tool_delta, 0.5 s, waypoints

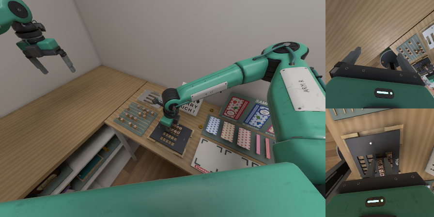R 36 513 307, 1 100 0, 47 0 88, 25. L -478 265 458, 0 100 0, 99 0 12, 110. Camera 563, 0 76 65, 100 0 0

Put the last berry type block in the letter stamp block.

R574514483500500429500 L500499500500500500500
